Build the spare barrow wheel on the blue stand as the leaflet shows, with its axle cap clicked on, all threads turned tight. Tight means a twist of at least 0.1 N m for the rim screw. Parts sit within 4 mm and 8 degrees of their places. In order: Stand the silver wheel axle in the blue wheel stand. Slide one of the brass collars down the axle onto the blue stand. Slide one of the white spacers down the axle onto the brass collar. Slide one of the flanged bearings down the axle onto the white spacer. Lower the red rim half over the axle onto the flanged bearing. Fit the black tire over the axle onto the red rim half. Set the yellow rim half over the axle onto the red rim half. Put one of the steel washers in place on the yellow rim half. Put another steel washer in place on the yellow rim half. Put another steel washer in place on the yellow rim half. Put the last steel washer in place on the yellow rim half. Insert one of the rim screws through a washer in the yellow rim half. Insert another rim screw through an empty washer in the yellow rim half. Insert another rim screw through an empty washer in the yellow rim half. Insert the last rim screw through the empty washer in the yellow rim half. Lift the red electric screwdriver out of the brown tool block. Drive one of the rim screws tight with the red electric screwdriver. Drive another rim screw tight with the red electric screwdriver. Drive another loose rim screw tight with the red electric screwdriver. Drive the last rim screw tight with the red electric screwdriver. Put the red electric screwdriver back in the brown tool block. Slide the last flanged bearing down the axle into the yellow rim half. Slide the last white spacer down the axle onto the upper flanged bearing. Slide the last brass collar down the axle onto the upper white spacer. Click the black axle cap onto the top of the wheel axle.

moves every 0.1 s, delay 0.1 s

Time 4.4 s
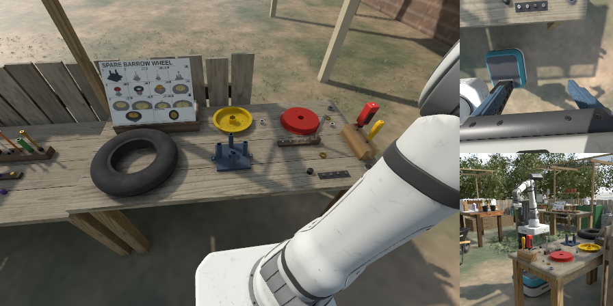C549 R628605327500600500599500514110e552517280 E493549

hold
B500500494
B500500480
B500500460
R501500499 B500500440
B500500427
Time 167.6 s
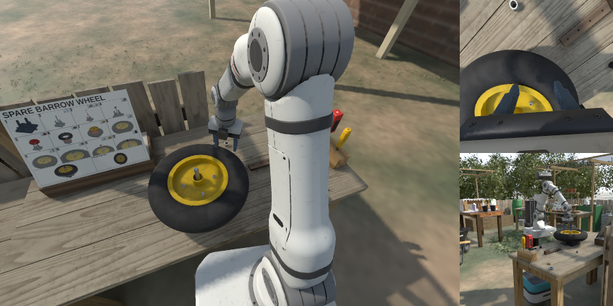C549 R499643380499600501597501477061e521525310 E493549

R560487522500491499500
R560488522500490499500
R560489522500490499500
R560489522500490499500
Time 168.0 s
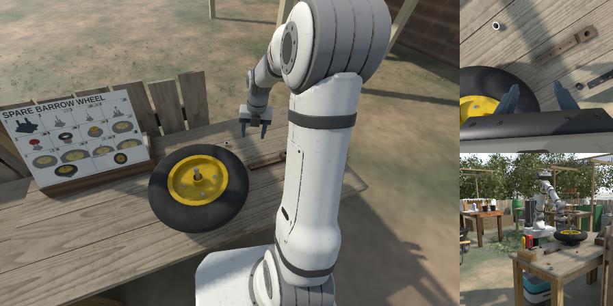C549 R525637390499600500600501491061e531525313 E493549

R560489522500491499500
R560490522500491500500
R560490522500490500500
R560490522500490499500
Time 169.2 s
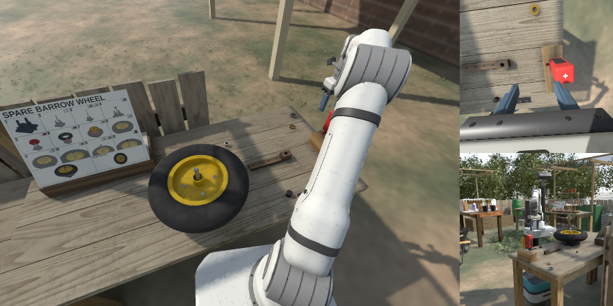C549 R603626420499600500594501535061e565549337 E493549

R524507508501497499500
R511505504501498499500
hold
R500500500500500500500
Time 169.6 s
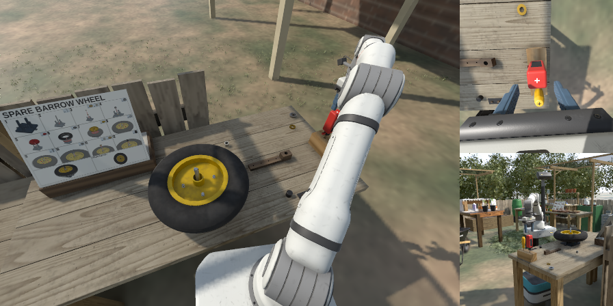C549 R615629424500600500591500541061e572558342 E493549

hold
hold
R500506500
R500514501
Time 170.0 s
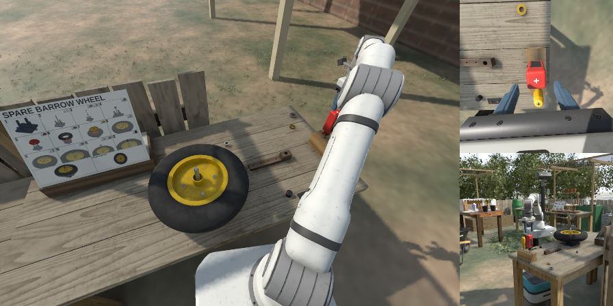C549 R615629424500600500591500541061e572559342 E493549

R500523501500501500500
R500529500
R500533500500501500500
R500534500500501500500
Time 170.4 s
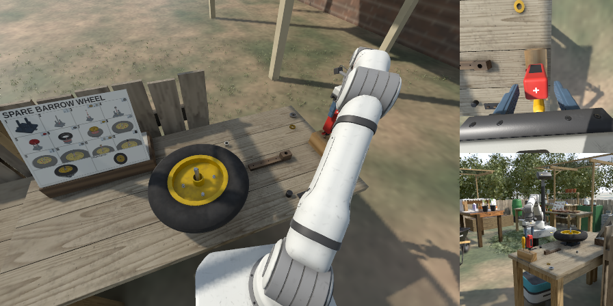C549 R615640424500600500592500540061e573561343 E493549

R500528500500501500500
R500521500
R500515500
R500511500
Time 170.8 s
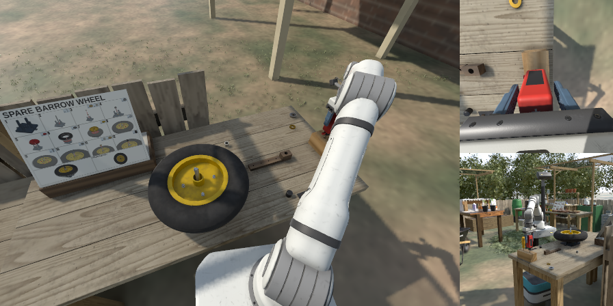C549 R615651424500600500592500539061e574564345 E493549

R500506500
hold
hold
R500499500500500500460
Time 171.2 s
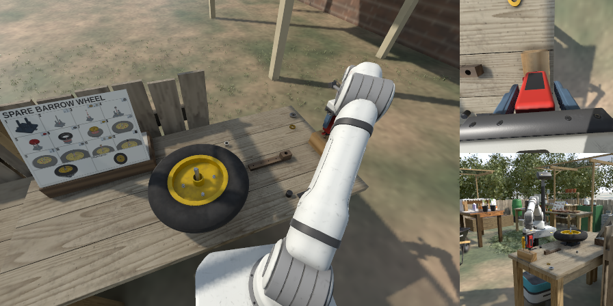C549 R615654424500600500592500539061e574565346 E493549

R500499500500500500460
R500500500500500500460
R500500500500500500460
R500500500500500500490
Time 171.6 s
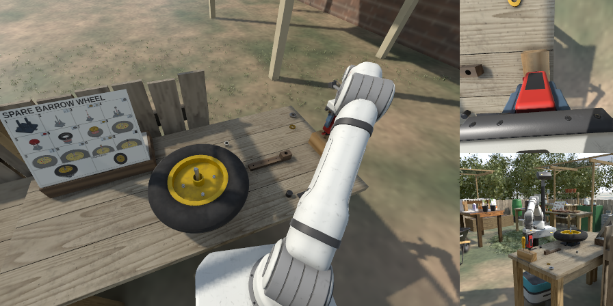C549 R615654424500600500592500539042e574565346 E493549

R500500500500500500490
R500500500500500500490
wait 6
R500490499
R500479499
R500469500
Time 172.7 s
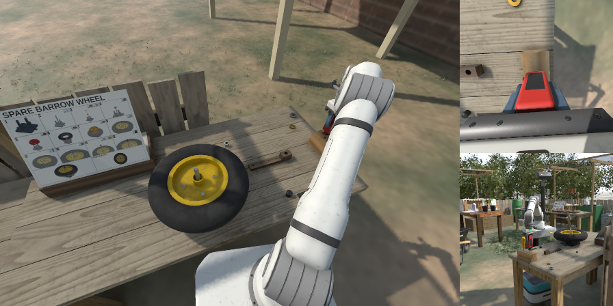C549 R615653424500600499592500539042e574565345 E493549

R500464500
R499464499
R496465498
R485468492500498500500
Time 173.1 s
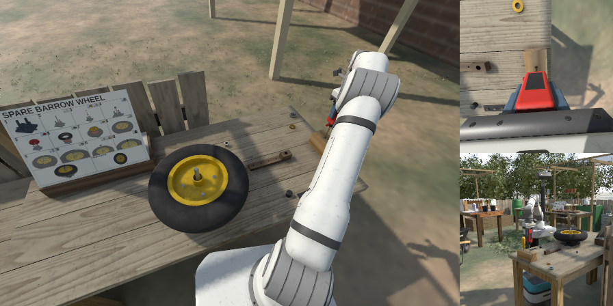C549 R615639424500600500592500539042e573561343 E493549

R471471486500496500500
R457473480500495500500
R449475476500493500500
R445478474500492500500
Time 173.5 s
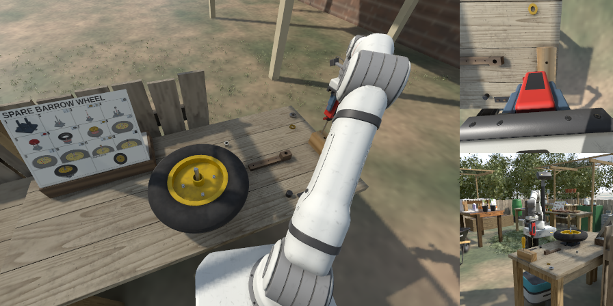C549 R603626419500600500590500543042e565548336 E493549

R444479473500493500500
R444480473500493501500
R445481474500492501500
R445482474499492500500
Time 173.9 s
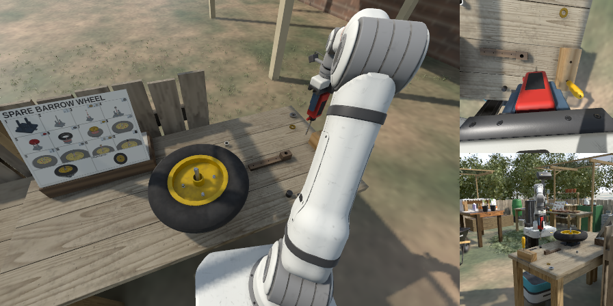C549 R580617407500600501585499553042e551532321 E493549

R444483474499493500500
R443483474500493501500
R444483474500492501500
R444483474500492500500
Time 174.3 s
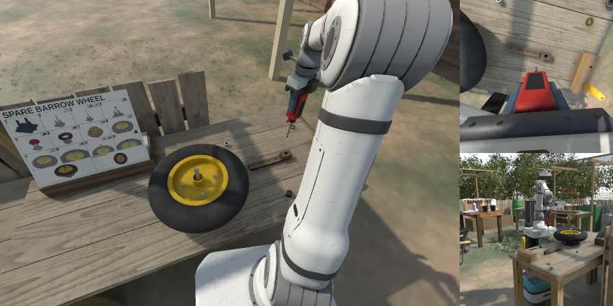C549 R555610396500600500578500562042e540523307 E493549

R444484474499493500500
R443484474499493501500
R443485474500492501500
R443486474500492500500
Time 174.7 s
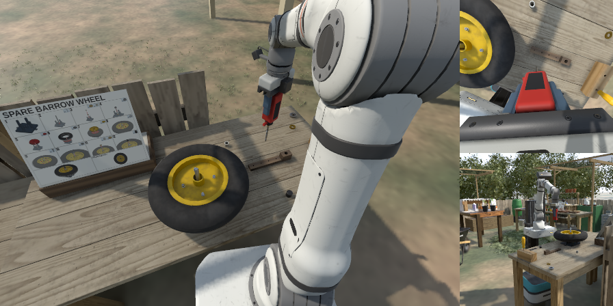C549 R531603384500600500571500571042e533518294 E493549

R443487474500492500500
R443489474500492501500
R442490474499492501500
R442493474499493501500
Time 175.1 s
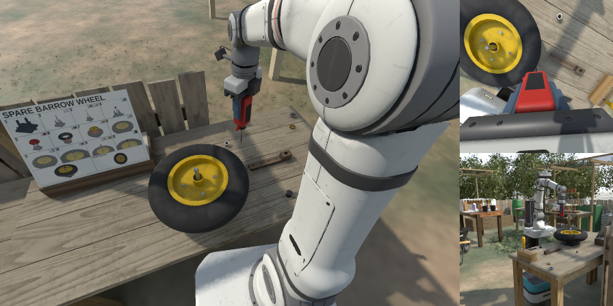C549 R506598372500600501561499579042e530516284 E493549

R441496474500493501500
R442500474500492500500
R442505474500492500500
R444515476499492501500
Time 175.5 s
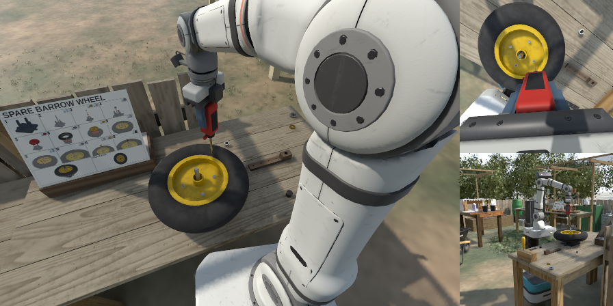C549 R481597360501600500552499585042e527516281 E493549

R448525478499493501500
R460534483500495501500
R472538488500497501500
R485532494500498500500
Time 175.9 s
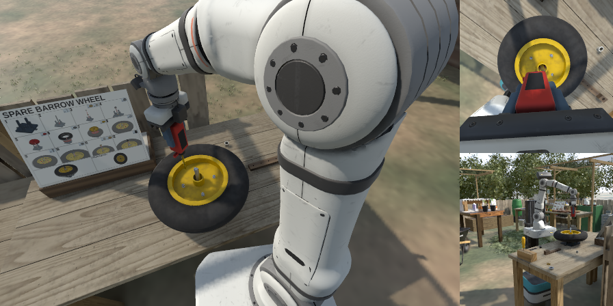C549 R460607350500600500543500590042e520517284 E493549

R494523498500499500500
R498511500
hold
hold
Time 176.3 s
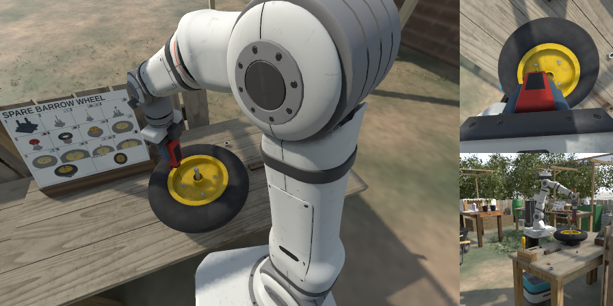C549 R456618348500600500541500591042e515519287 E493549

R501505499
R501511499
R500513499
R500513499
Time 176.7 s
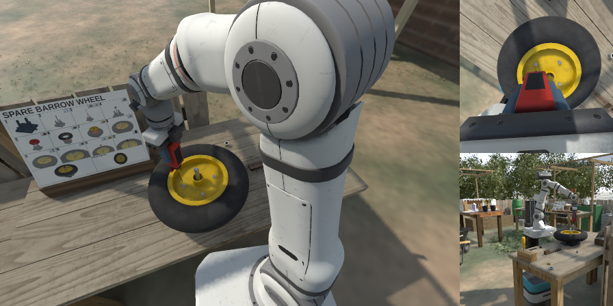C549 R456620348500600500541500591042e515519288 E493549

R501510500
R501507500
R500506500
R500506500
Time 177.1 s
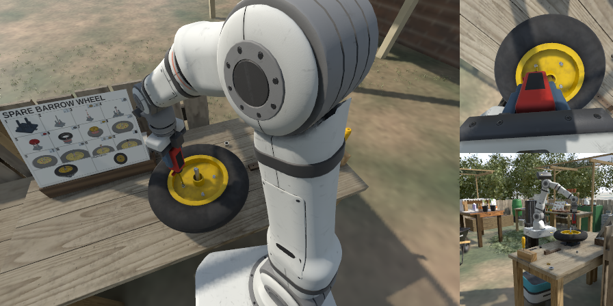C549 R457625348500600500541500591042e513520290 E493549

R500506500500500500500
hold
hold
R500506500
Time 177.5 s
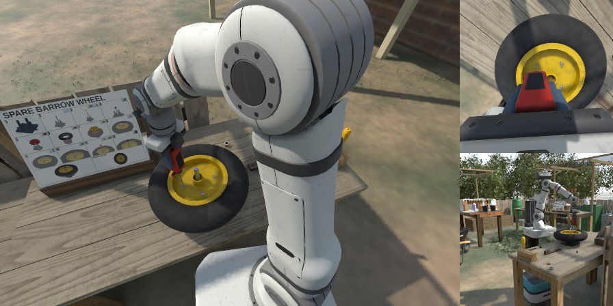C549 R456626348500600500541500591042e513520290 E493549

R500507500
hold
hold
hold
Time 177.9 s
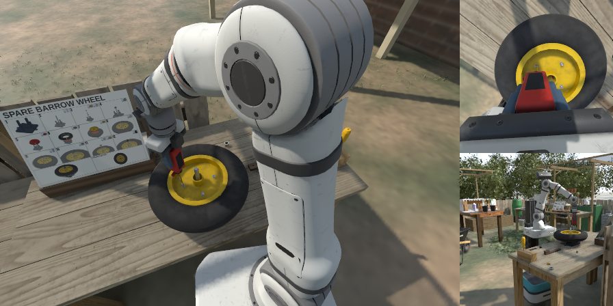C549 R456626348500600500541500591042e513520291 E493549

hold
hold
R500507500
hold
